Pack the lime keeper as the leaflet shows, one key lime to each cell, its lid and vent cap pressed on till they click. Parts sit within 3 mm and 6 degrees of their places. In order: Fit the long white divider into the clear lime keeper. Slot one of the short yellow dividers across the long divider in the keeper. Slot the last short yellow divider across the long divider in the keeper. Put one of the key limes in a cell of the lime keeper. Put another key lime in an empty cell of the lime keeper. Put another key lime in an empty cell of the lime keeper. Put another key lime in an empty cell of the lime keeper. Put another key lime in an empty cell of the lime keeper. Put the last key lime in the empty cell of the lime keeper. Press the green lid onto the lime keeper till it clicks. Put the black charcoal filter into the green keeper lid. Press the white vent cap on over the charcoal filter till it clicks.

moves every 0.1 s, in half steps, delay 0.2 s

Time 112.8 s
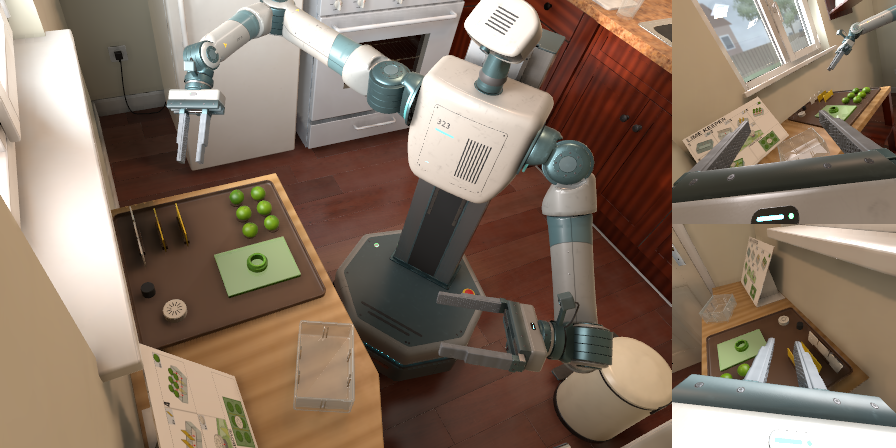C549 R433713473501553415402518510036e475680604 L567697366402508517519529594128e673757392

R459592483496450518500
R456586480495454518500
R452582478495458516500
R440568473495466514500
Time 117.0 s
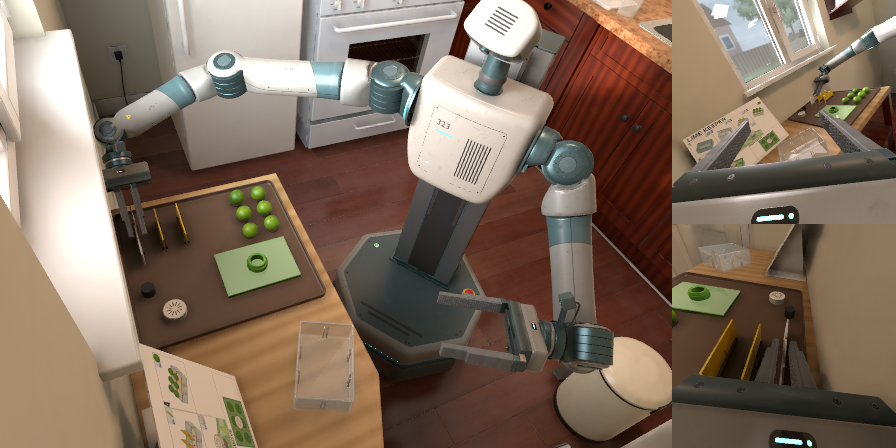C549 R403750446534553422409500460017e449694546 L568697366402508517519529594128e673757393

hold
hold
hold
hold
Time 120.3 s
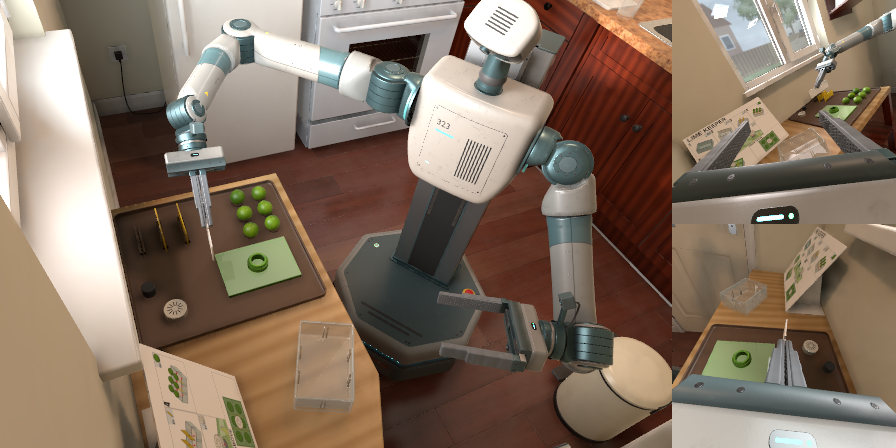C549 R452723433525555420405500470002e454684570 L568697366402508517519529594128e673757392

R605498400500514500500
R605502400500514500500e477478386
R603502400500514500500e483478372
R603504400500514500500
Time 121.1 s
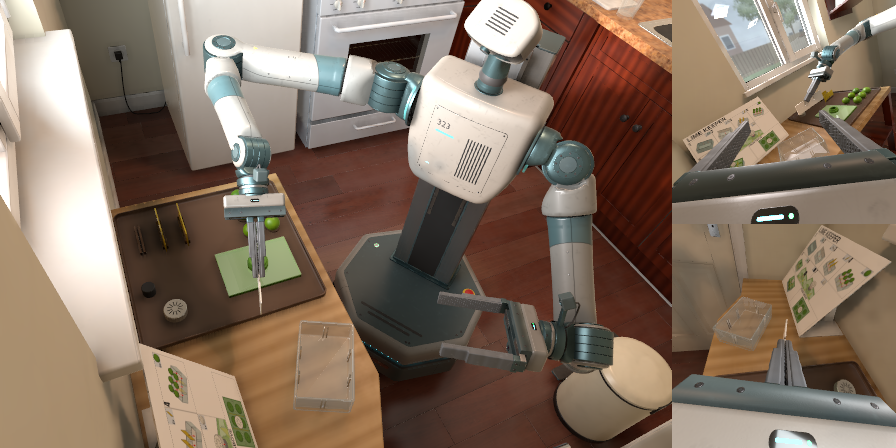C549 R484724401513557419401500484002e448679536 L568697366402507517518529594128e673757392

R601514402500514500500e530520338
R601518402500514500500e540524337
R598522404500514500500e547526341
R592522411500514500500
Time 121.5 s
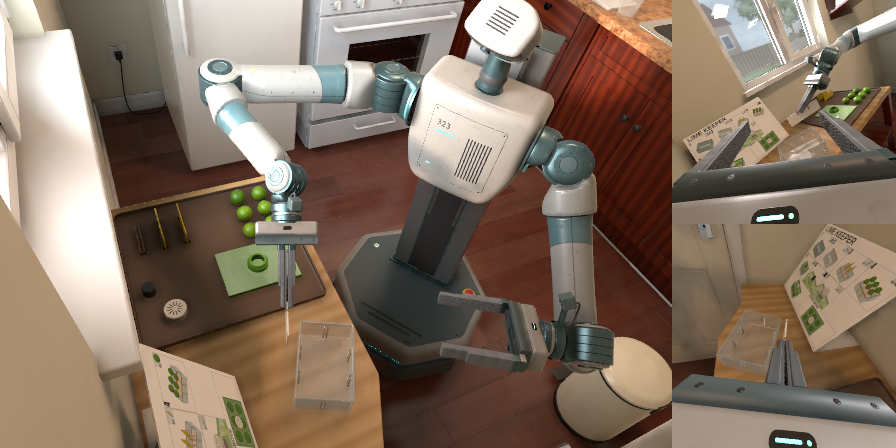C549 R500726385506558419400500492002e450681511 L568697366402507517518529594128e673757393

R583520423500512500500
R563516441500508500500
R546510460500506500500
R526504478
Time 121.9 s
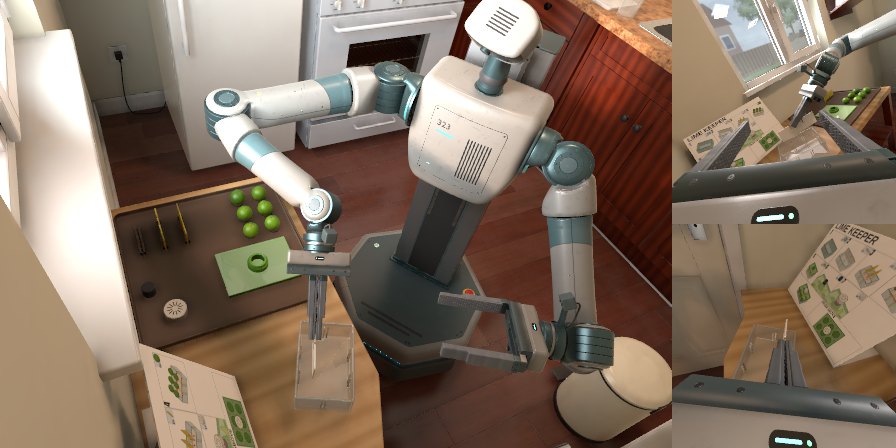C549 R514730370500558419400499499002e457685488 L568697366402507517518529594128e673757392

hold
hold
hold
hold
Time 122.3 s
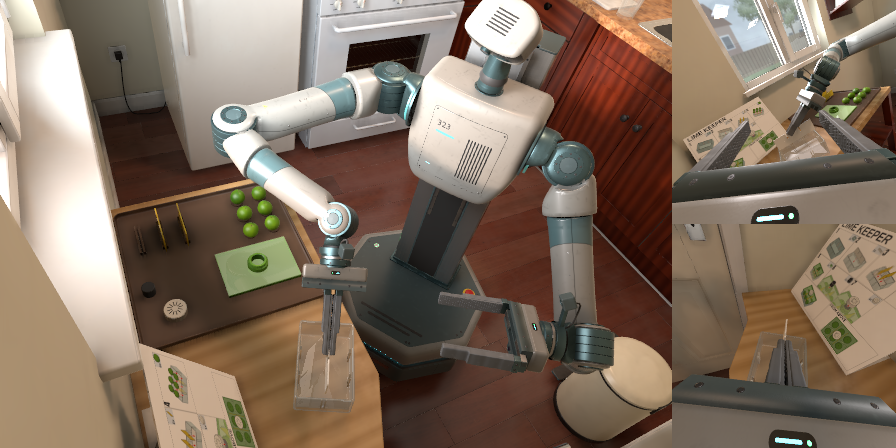C549 R520732364498559419400499502002e462688479 L568697366402507517518529594128e673757392

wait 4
R498500504
hold
R498500504
hold
hold
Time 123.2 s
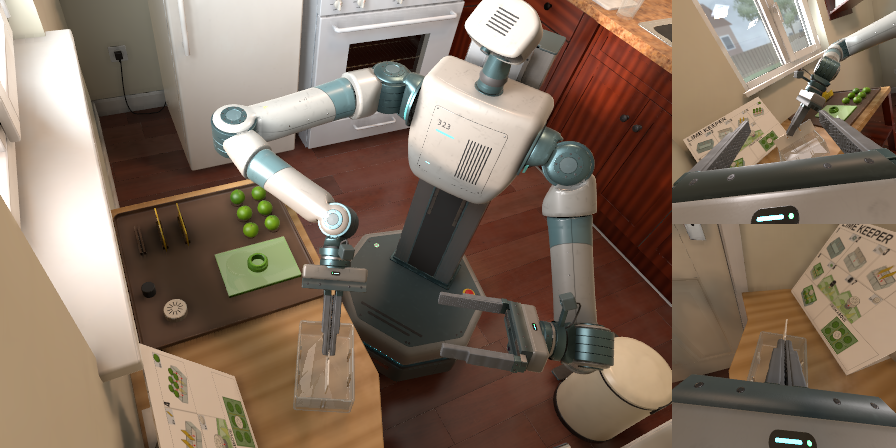C549 R520732364498559419400499502002e462688480 L568697366402507517518529594128e673757392

hold
R500502502
R500508502
R498512502
R500512502e500504500
R500510500
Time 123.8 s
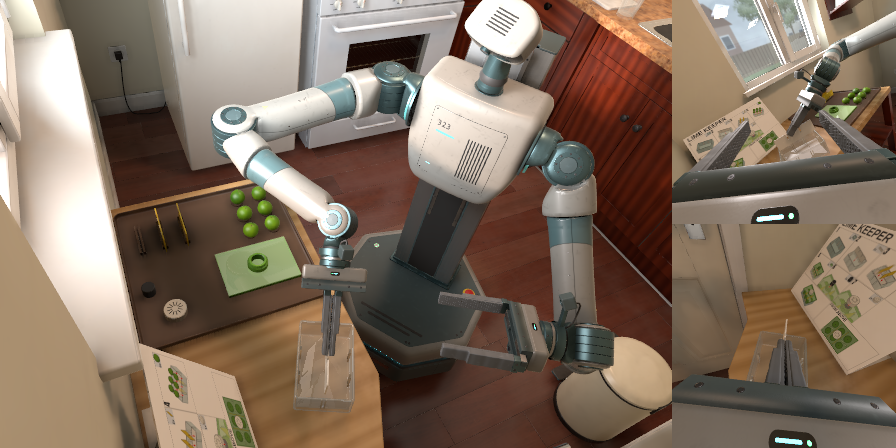C549 R520733365498559419400499502002e461688480 L568697366402507517518529594128e673757392

R500508496
R501510494
R500512496
R500512500
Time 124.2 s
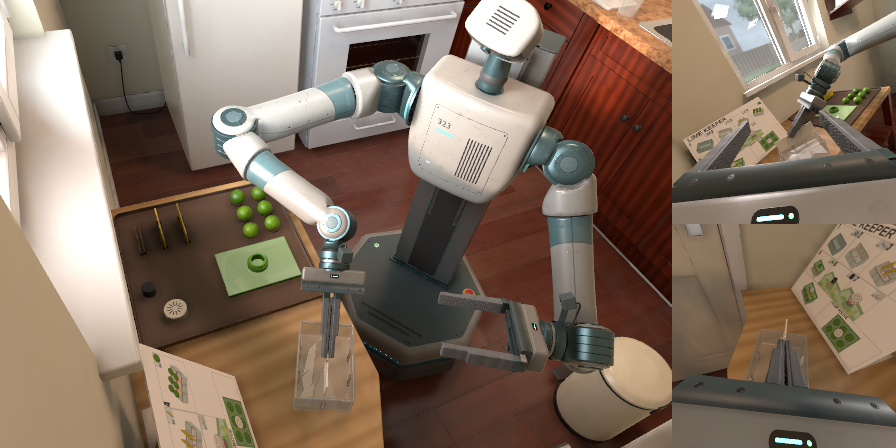C549 R520735364498559419400499502002e462689480 L568697366402507517518529594128e673756393

R500512502
R500512502
R500510504496500500500
R500510504494500499500
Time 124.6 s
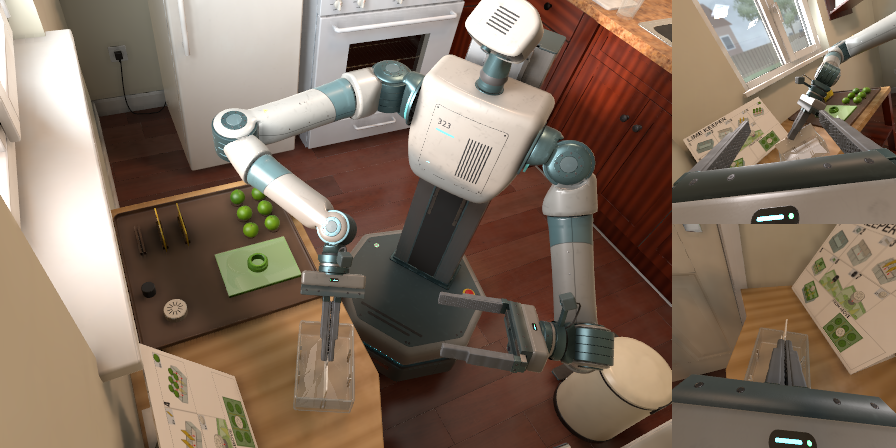C549 R520737364498559419400499502002e462691479 L568697366402507517518529594128e673756393

R499510506492500499500
R499510506492500499500
R501510506
R499512506494502501500
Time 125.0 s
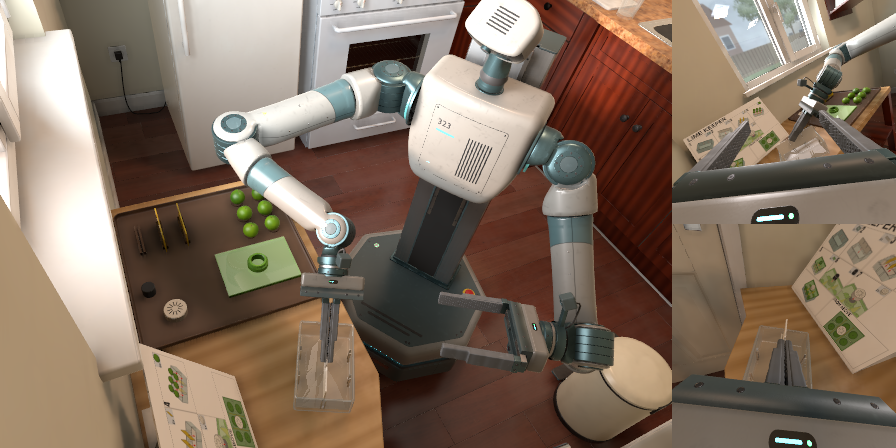C549 R520739364498557418400500502002e462694480 L568697366402507517518529594128e673756393

R502512504494502501500
R502514504
R500512502
R500514502
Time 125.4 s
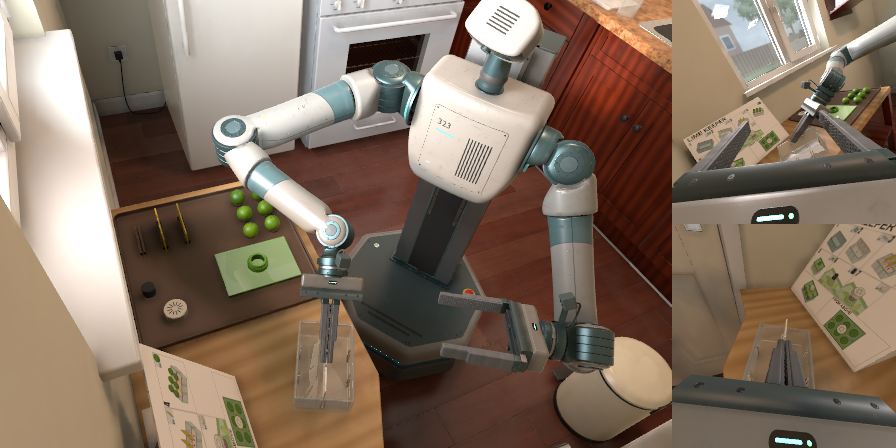C549 R520741364498554416400500502002e461698481 L568697366402507517518529594128e673756393

R500514502e500502498
R500514502e500502498
R500514502e500508500
R500512502e502508498
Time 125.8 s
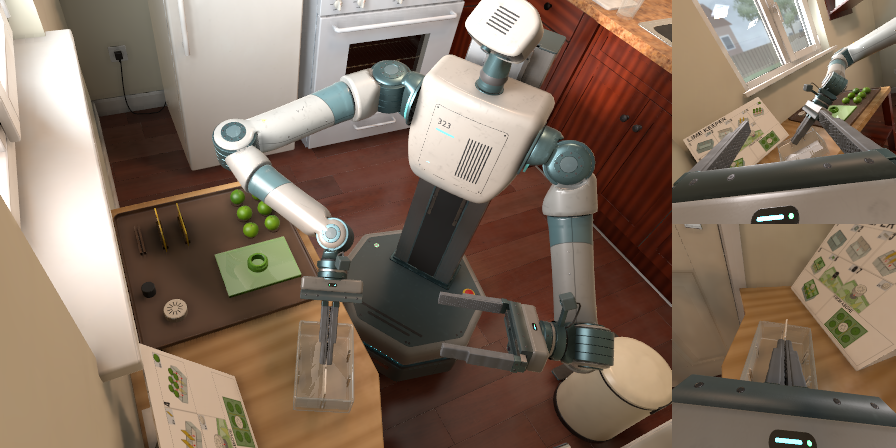C549 R520744364498553415400499502002e462700482 L568697366402507517518529594128e673757393

R500514502e502512500
R500514502
R500514502
R500514502
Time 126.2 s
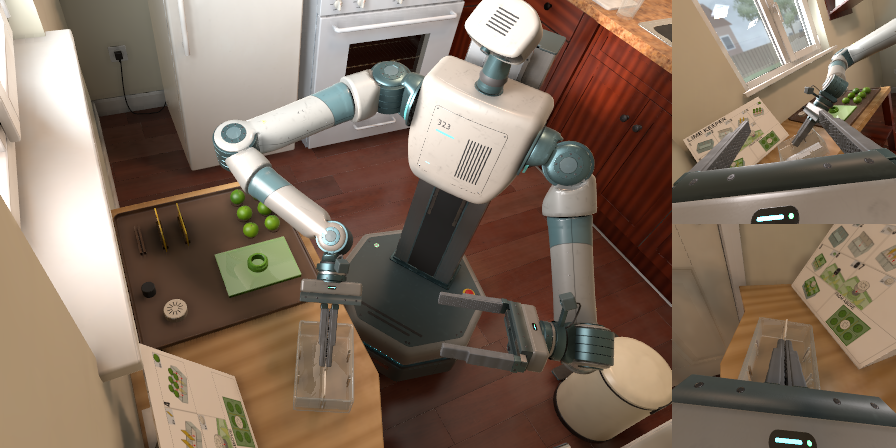C549 R520746364498553415400499502002e462701482 L568697366402507517518529594128e673757392

R500514502
R500514502
R500512502
hold
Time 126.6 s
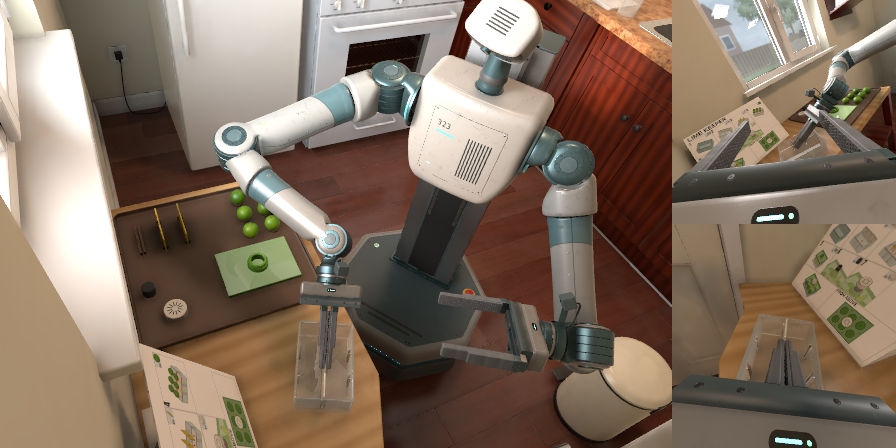C549 R520749364498553415400499502002e462703482 L568697366402507517518529594128e673757393

hold
hold
hold
R500500502500500500515
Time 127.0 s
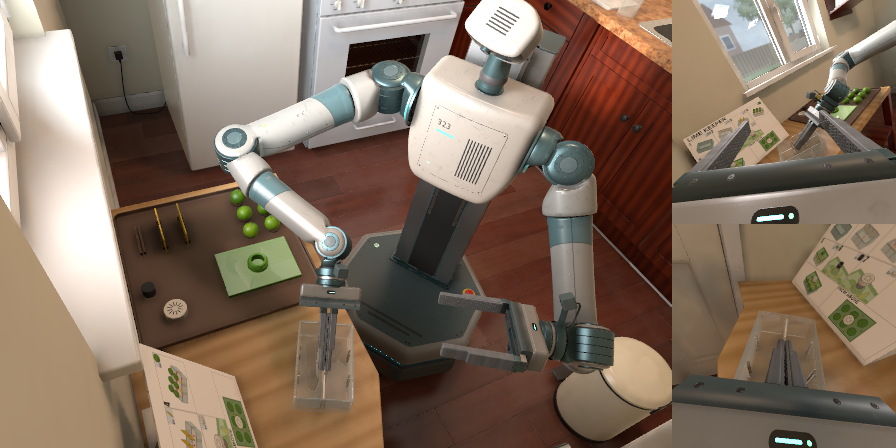C549 R520750364498553415400499502002e462704482 L568697366402507517518529594128e673757393

hold
hold
hold
R502494502
R502484502
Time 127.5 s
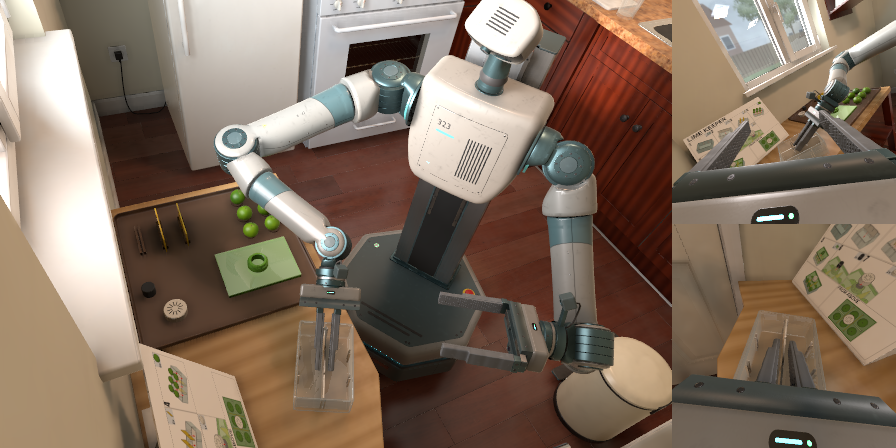C549 R520750364498553415400499502017e462704482 L568697366402507517518529594128e673757393

R502468502
R500448504e494464498
R493430507500498500500e490448503
R484422519504498500500e481434516
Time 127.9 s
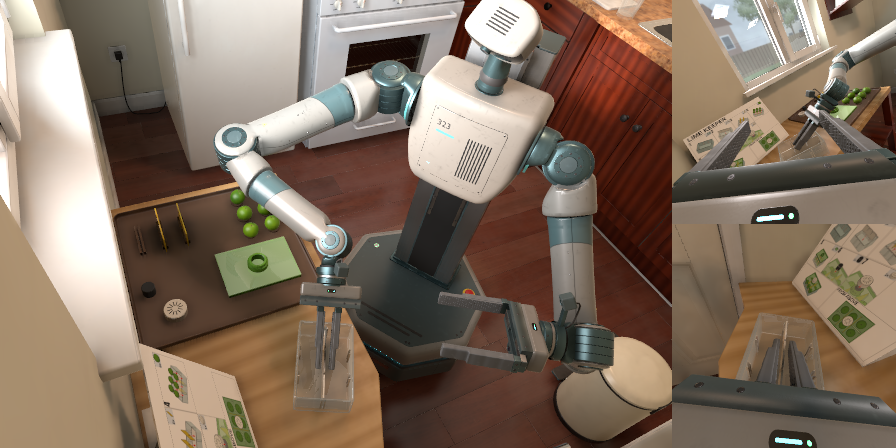C549 R520748364498553415400499502017e462703482 L568697366402507517518529594128e673757393

R469428534506496501504e471432540
R447448556510492499500e462432567
R429470576512490499500e454440596
R412490591516488499500e452444614
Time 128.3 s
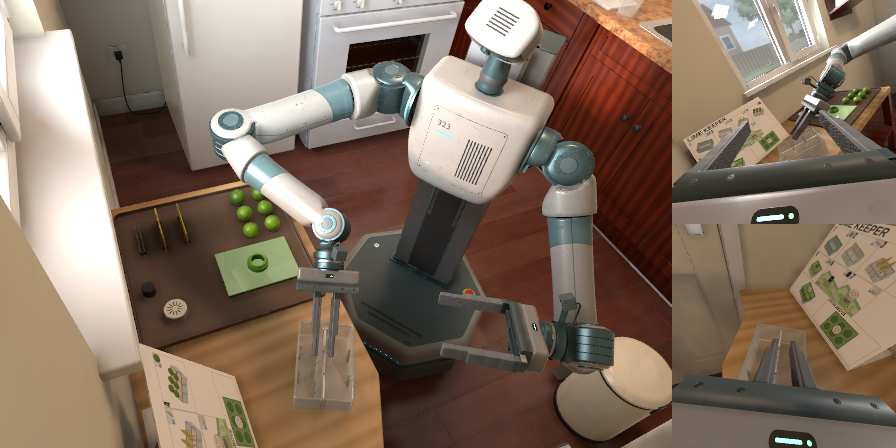C549 R517737367499555416400499501021e460694484 L568697366402507517519529594128e673757393

R405500600518486500505e457450627 Le500498500
R401504604518486502500e465450628
R401506606518486502503
R399506606518486502500
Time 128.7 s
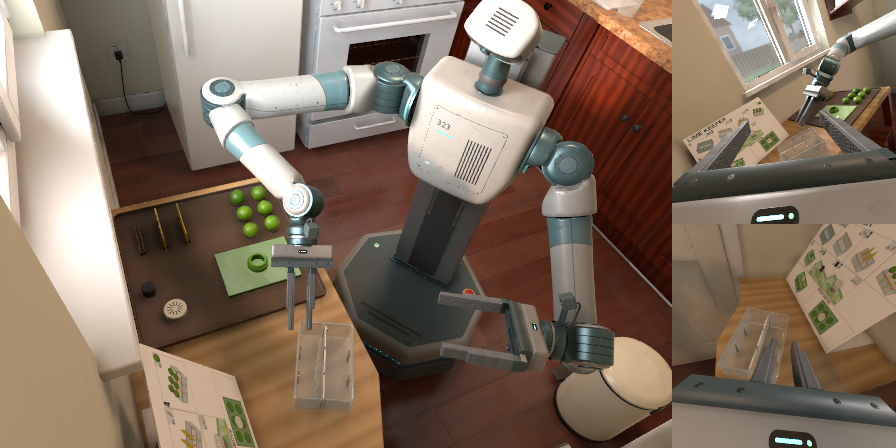C549 R503735381504561421400500494026e452685501 L568697366402507517519529594128e673757392

R399506606520486502500
R399506606520486502500
R401508606520486502505e497482608
R401508606518484504500e502490600
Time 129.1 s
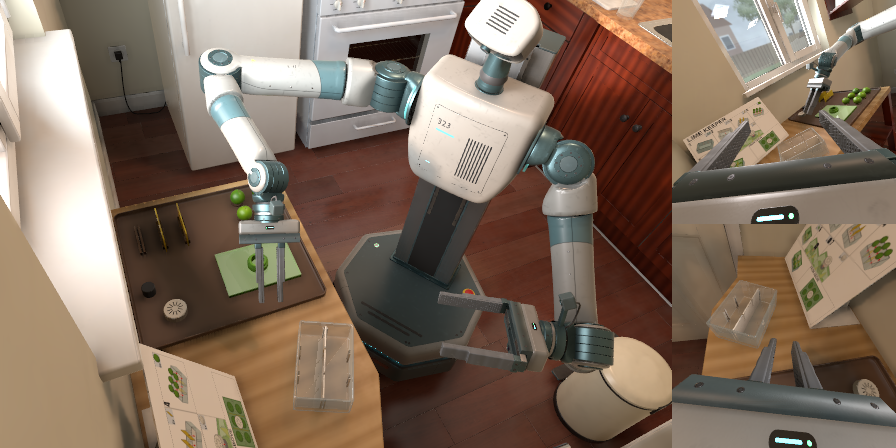C549 R487736398509569428401500487029e448679522 L568697366402507517519529594128e673756393

R401506606518484504500e504498593
R401506606518484504500e507502587
R401506606520486504500
R399508606520486506500
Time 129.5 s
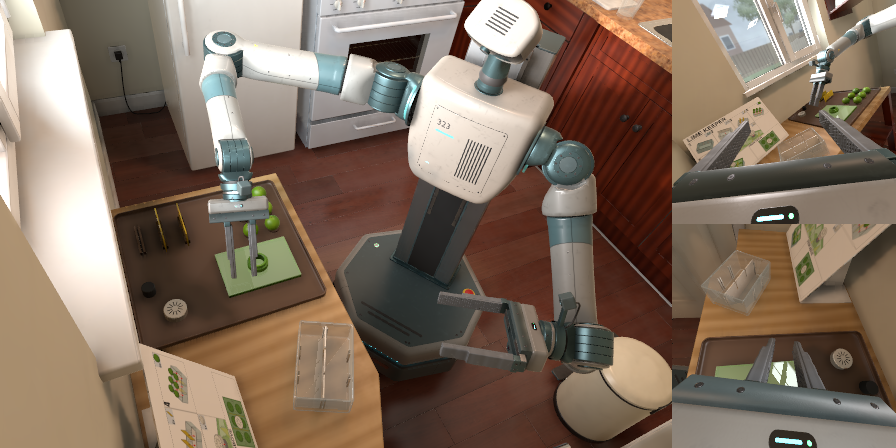C549 R470738415514576436402500479034e448677540 L568697366402507517519529594128e673757392

R399508606520486506503
R399508608520484506500
R399506608518484505500
R401508608518484505500
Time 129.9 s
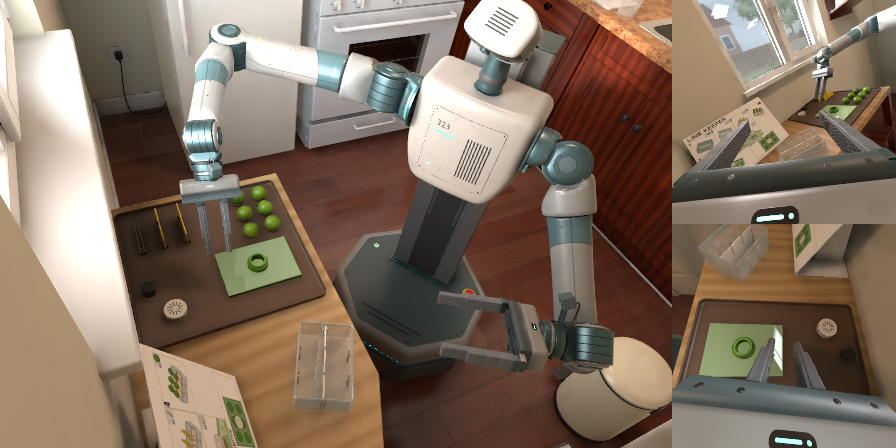C549 R454739431516582446404500471037e449678552 L568697366402507517519529594128e673757392

R403508604517486507500e507502531
R410506597517488507500e506498523
R423504582515490507500e503498512
R443502561512492505500e502496504
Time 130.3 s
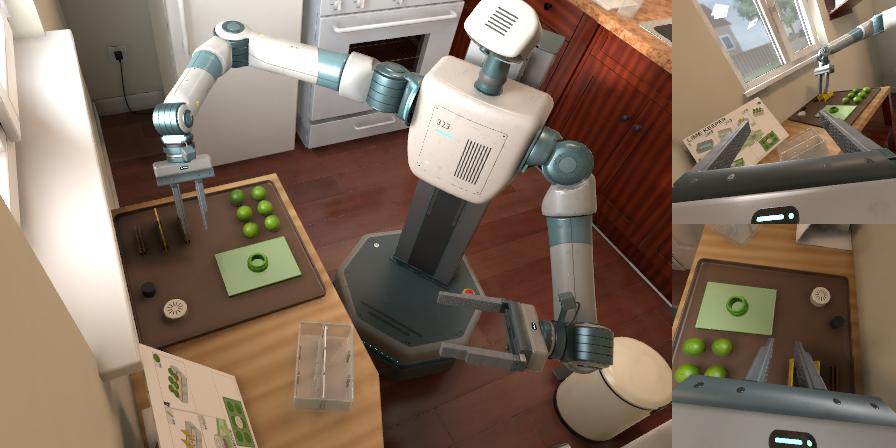C549 R438741448518587455407500463037e451680560 L568697366402508517519529594128e673757392

R462500541
R480500522
hold
R500498504
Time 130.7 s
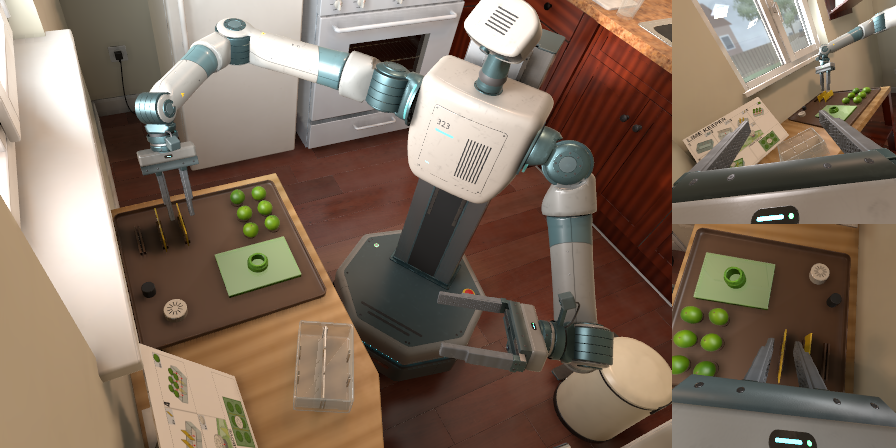C549 R428742458518590461409500459037e452679562 L568697366402508517519529594128e673757392

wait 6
R504496498
hold
hold
hold
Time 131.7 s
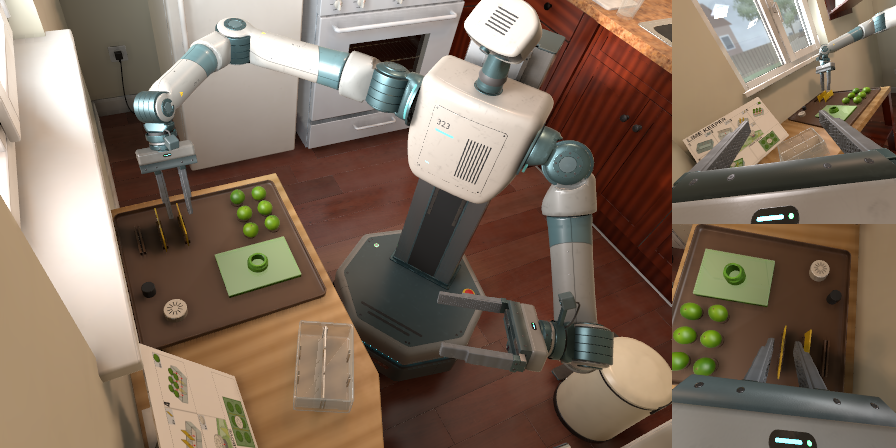C549 R428742459517590461409500459037e452679563 L568697366402508517519529594128e673757392

hold
R504502498
R506506495502500500497
R509516491
R511524489500500500493
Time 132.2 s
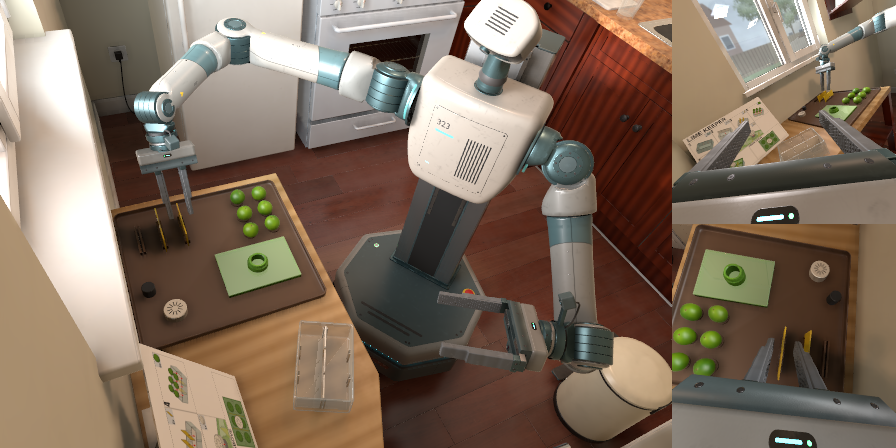C549 R428742458517590461409500459037e452679562 L568697366402508517519529594128e673757392

R511530487500502500500
R511534485500502500493
R509532485
R509530487
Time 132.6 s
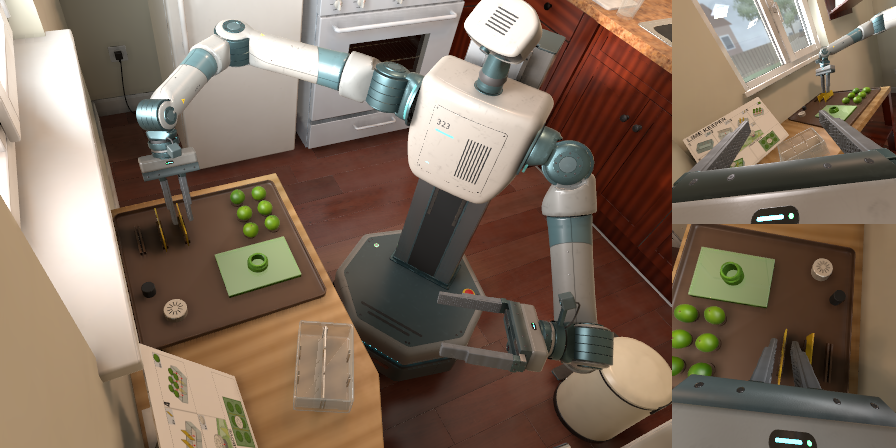C549 R429746456517591462408501460019e451680561 L568697366402508517519529594128e673757392

R507522491
R507514493
hold
R504502498
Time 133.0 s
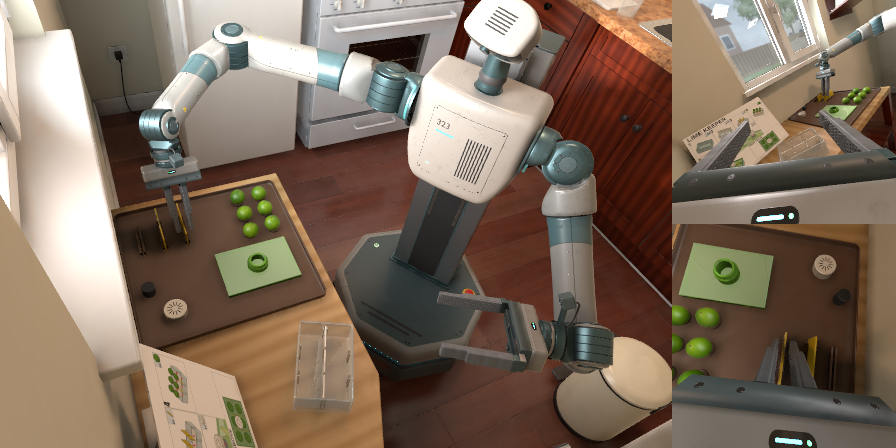C549 R430751454517591462408501460020e451681559 L568697366402508517519529594128e673757392

hold
R502498500500500502481
hold
hold
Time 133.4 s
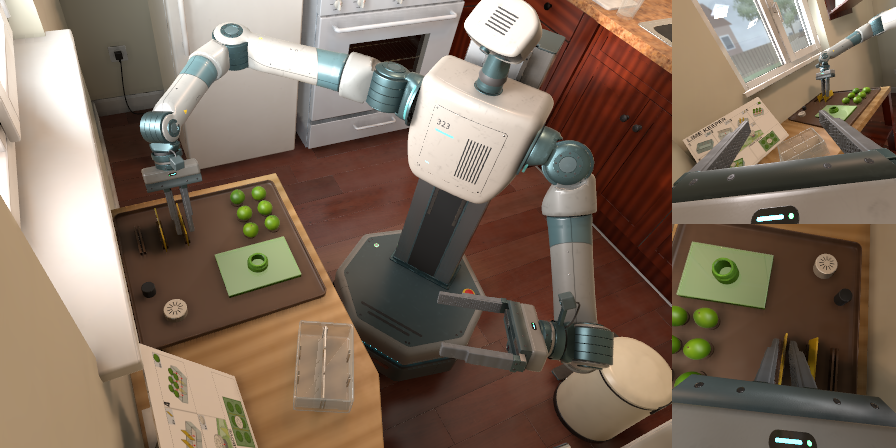C549 R430752454517591462408501460014e451681559 L568697366402508517519529594128e673757392

hold
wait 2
R502488502
R504476500
R506456499500502500500
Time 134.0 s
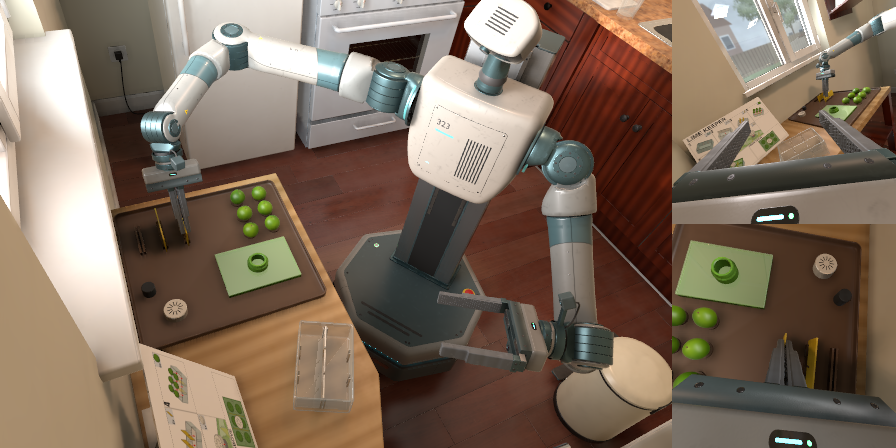C549 R430752454517591462408500460002e451681559 L568697366402508517519529594128e673757392

R511442493500506500500
R521436484500514500500
R533438471500522500500
R550454456500532500500
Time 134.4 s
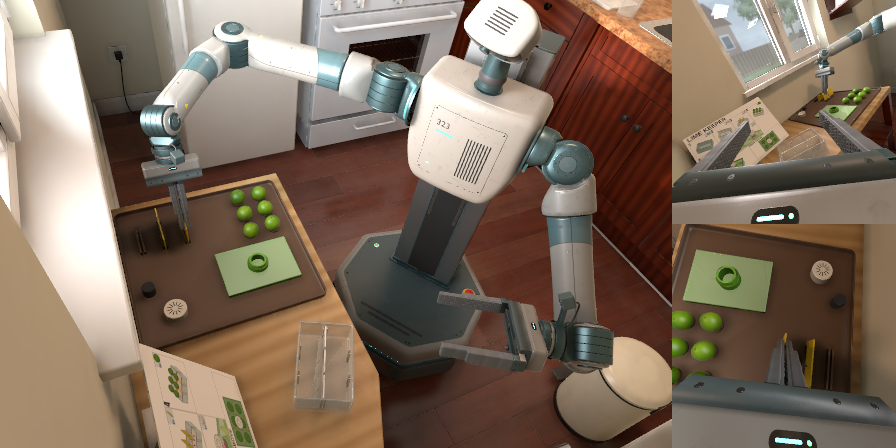C549 R431746453516591461408500462002e451680559 L568697366402507517519529594128e673757392

R561466445500538500500
R567476439500544500500e495478469
R571482438498546500500
R572484436498548500500
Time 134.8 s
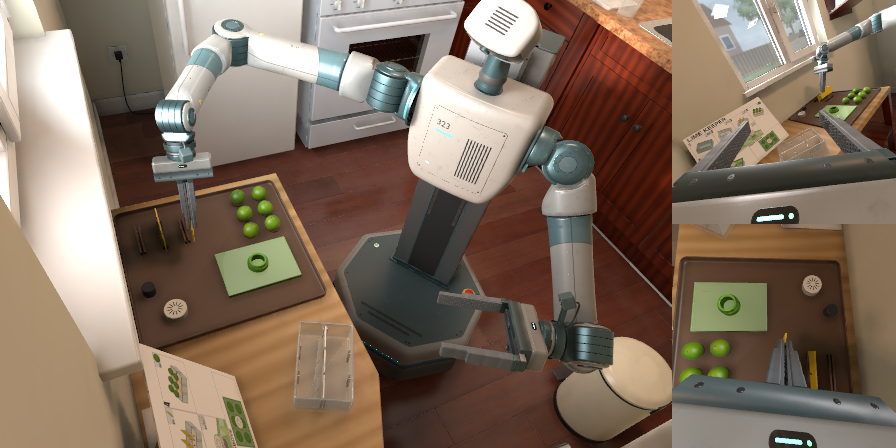C549 R438739446509591460402500478002e451678558 L568697366402507517519529594128e673757392

R572486436498550500500
R572488434498550500500
R572490436500550498500
R574490436500550498500e496466403
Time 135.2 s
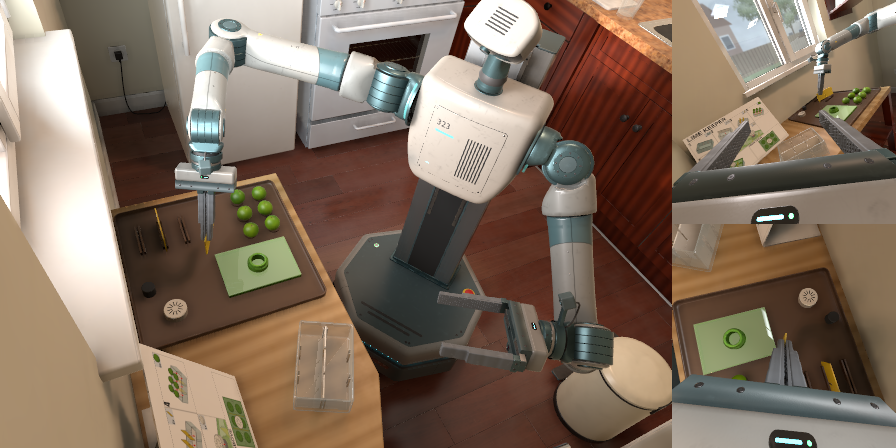C549 R449737436498591458400500505002e450674551 L568697366402507517519529594128e673757392

R572490436500550500500e499464396
R574490436500550500500e503462388
R572490436498550500500e510464378
R572490436498550500500
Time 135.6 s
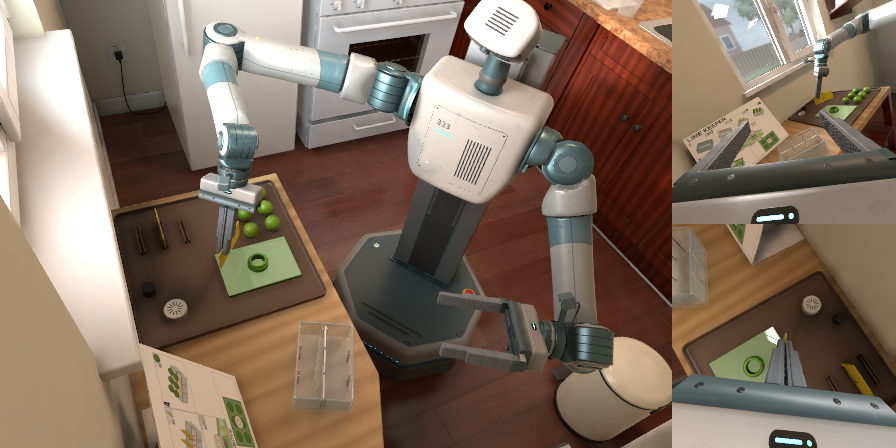C549 R460736426487591461405500531002e449670537 L568697366402507517518529594128e673757392

R572492436500548500500
R572492436500548500500
R572494436500550500500
R572494436500550500500
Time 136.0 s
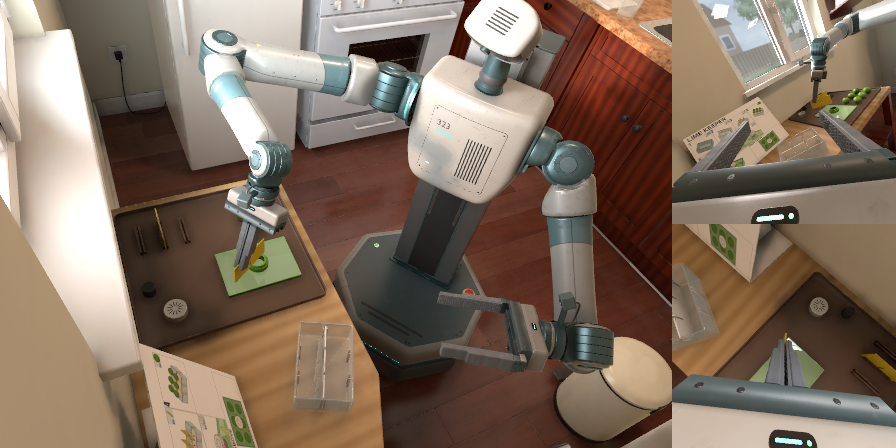C549 R471735415477591465417500556002e450664518 L568697366402507517518529594128e673757392

R572496436500550500500e554476362
R572496436500548500500e562478365
R572496436500548500500e567482369
R571496438498550502500e573490372
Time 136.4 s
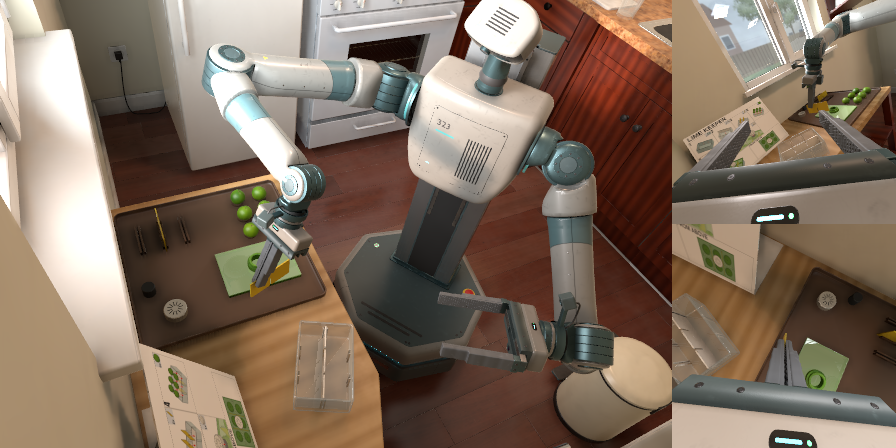C549 R482734405469591473435500576002e457660496 L568697366402507517518529594128e673757392

R571498438498550502500e579494376
R571498438498550502500
R571498438500548500500
R571500438500548500500
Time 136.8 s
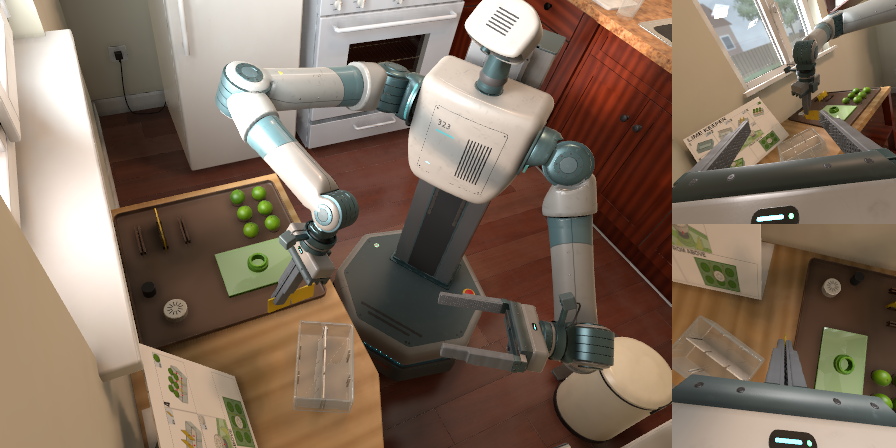C549 R493734394462591483458500591002e468657476 L568697366402507517518529594128e673757392

R569502438500548500500
R565504441498544500500
R557502449498540500500
R543502461498530500500
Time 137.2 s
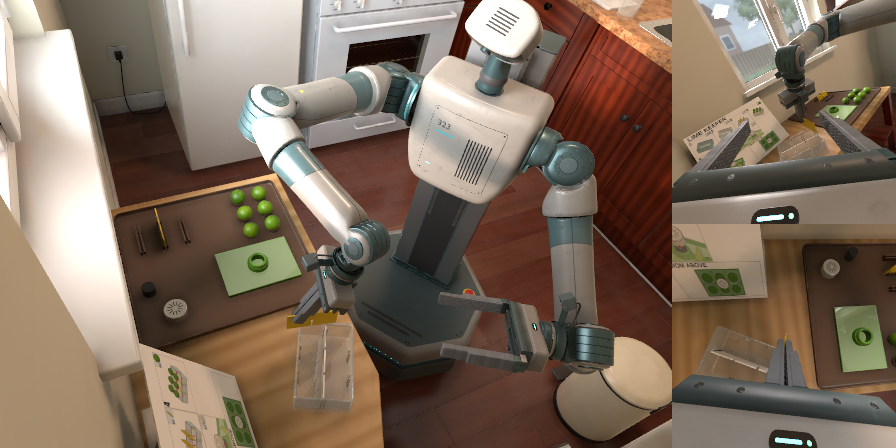C549 R505734384459591494484499599002e482658459 L568697366402507517518529594128e673757392

R530500474498522500500
R517500487
hold
hold
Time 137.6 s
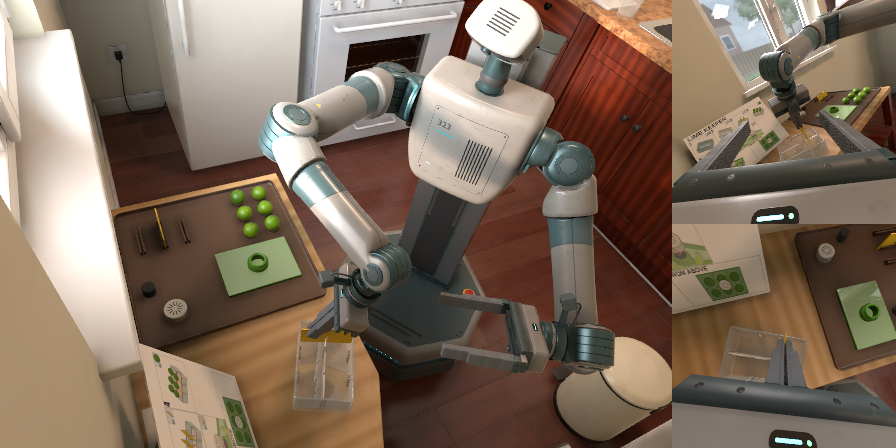C549 R511735377458591500501500600002e493660448 L568697366402507517518529594128e673757392

hold
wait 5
R498498506
R496498506
hold
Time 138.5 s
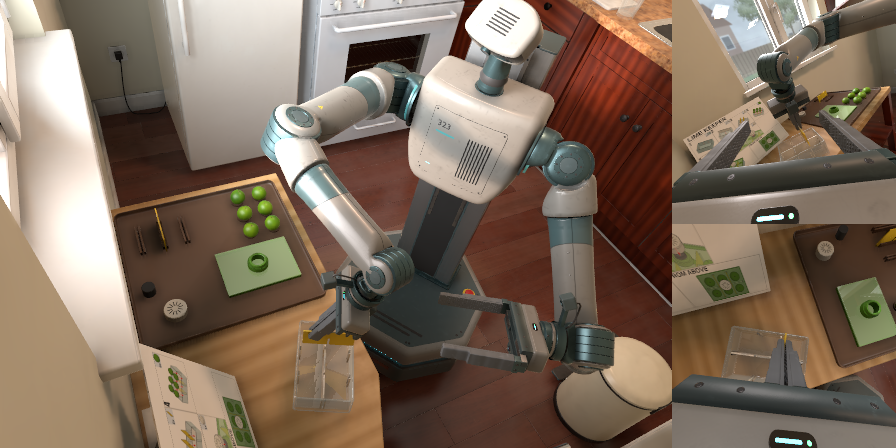C549 R512735377458591500502500600002e494660447 L568697366402507517518529594128e673757392

hold
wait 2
R498498500502500500500
R496498500
R496500500
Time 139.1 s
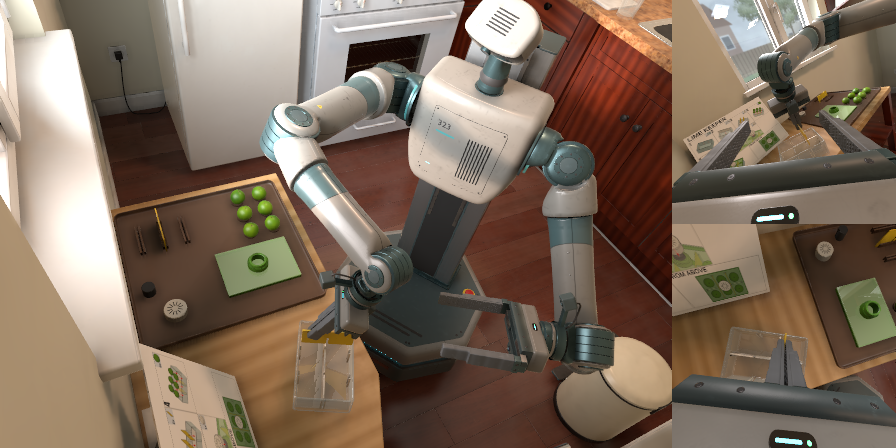C549 R512735377458591500502500600002e494660448 L568697366402507517518529594128e673757392

R496500500500502500500
R496498500
hold
hold
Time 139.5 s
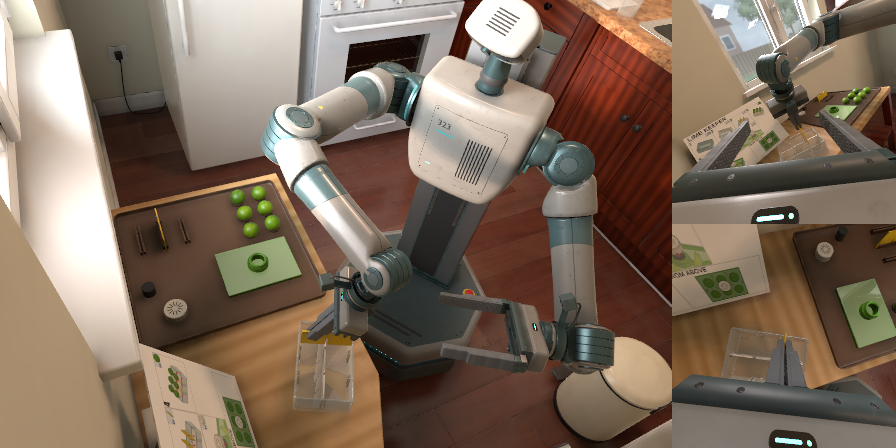C549 R511735376458591501502499600002e494661447 L568697366402507517518529594128e673757392

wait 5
R500500502
R502504502
R502508502
R502512502
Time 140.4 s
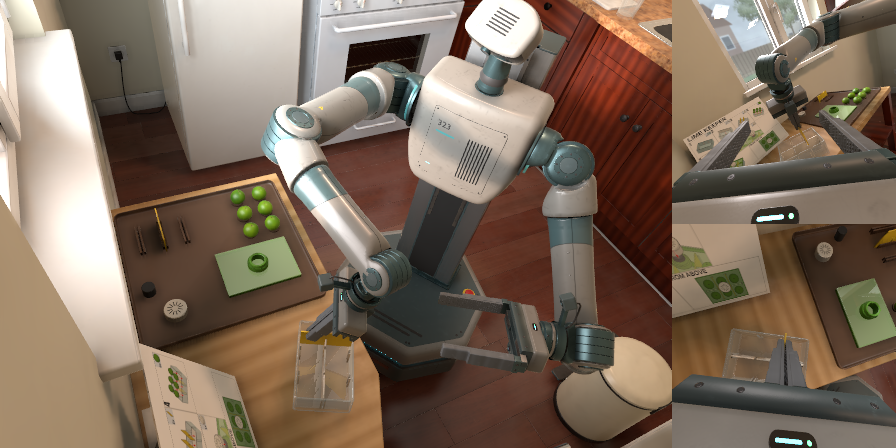C549 R511735376458591502503500600002e494661447 L568697366402507517518529594128e673757392

R500514502
R500514502
R500514502
R500514502
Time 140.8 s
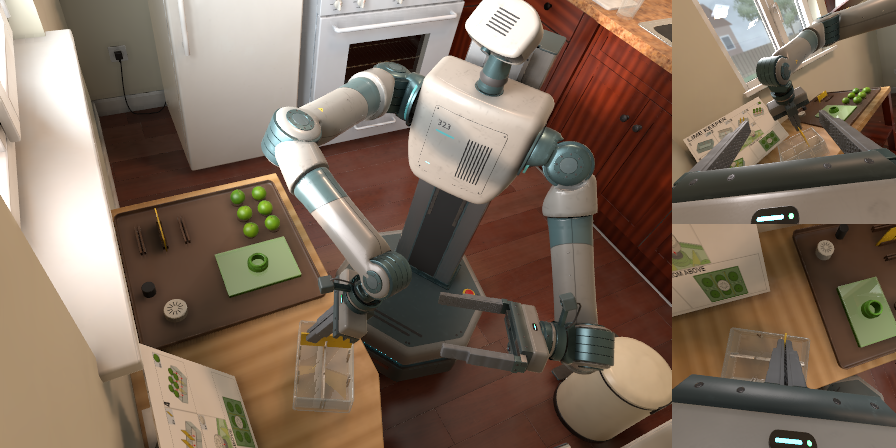C549 R511737376458591502503500600002e495662447 L568697366402507517518529594128e673757392

R500514504
R500514504
R500514504
R500514502
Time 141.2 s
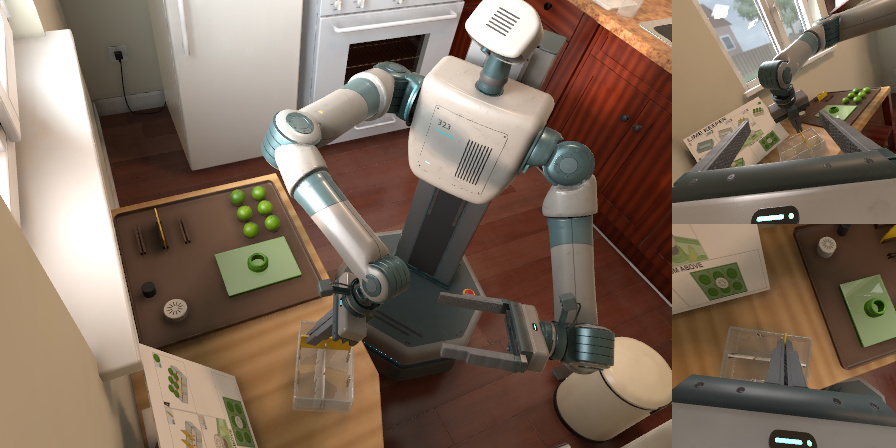C549 R511739376458591502503500600002e495663446 L568697366402507517518529594128e673757392

R500512502
R500512502
R500512502
R500514502
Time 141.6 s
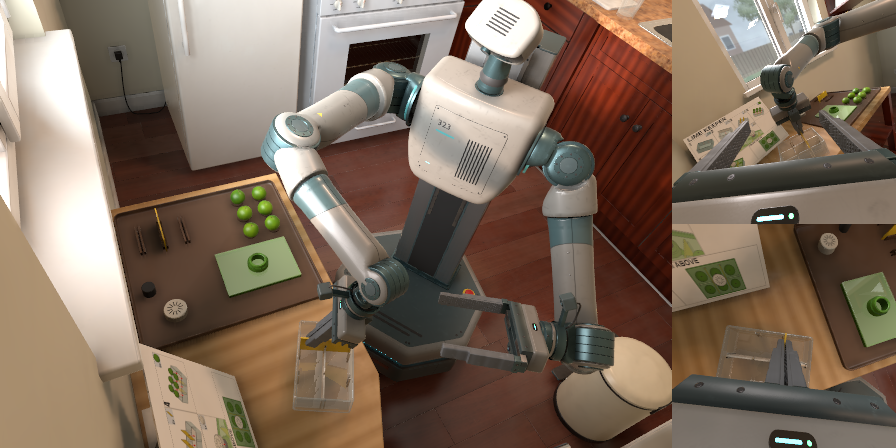C549 R511742376458591502503499600002e494665446 L568697366402507517518529594128e673757392

R500514502
R500514502
R500514504
R500514504
